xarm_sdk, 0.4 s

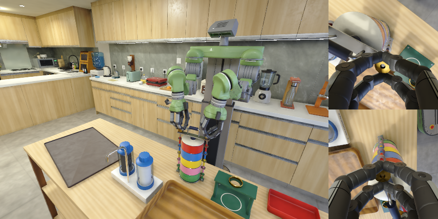R 650 -62 280, 1 14 -99, -96 29 3, 0, tips 19 -5 146, 18 5 146, -18 5 146, -18 -5 145. L 652 77 280, 0 -14 -99, -43 89 -13, 0, tips 19 3 145, 18 -5 146, -18 -4 144, -18 3 145. Base. Camera 1290 180 642, -82 -43 -37, -47 88 1
right.set_servo_cartesian([649.8, -62.3, 280.5, 178.0, 7.8, -107.1])
right.set_gripper_position(0)
right.move_thumb(18.9, -5.1, 145.8)
right.move_index(18.4, 5.4, 145.6)
right.move_middle(-18.4, 5.0, 145.9)
right.move_ring(-18.4, -5.4, 145.0)
left.set_servo_cartesian([651.7, 76.8, 279.8, -172.5, -3.4, -154.7])
left.set_gripper_position(0)
left.move_thumb(18.8, 2.9, 144.6)
left.move_index(18.4, -4.8, 145.8)
left.move_middle(-18.4, -3.5, 144.1)
left.move_ring(-18.4, 3.2, 145.5)
base.move(0.0, 0.0, 0.0)

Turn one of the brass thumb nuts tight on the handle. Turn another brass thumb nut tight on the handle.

right.set_servo_cartesian([650.6, -63.3, 277.3, 172.7, 2.1, -162.9])
right.set_gripper_position(3)
right.move_thumb(17.9, 8.9, 139.8)
right.move_index(18.4, -14.3, 135.8)
right.move_middle(-18.4, -15.0, 135.9)
right.move_ring(-18.4, 12.0, 136.8)
left.set_servo_cartesian([651.3, 77.2, 277.3, -172.9, 4.2, -210.1])
left.move_thumb(18.7, -6.7, 139.9)
left.move_index(18.4, 14.8, 135.5)
left.move_middle(-18.4, 13.2, 136.1)
left.move_ring(-18.4, -15.3, 136.0)
base.move(0.1, 0.0, 0.0)
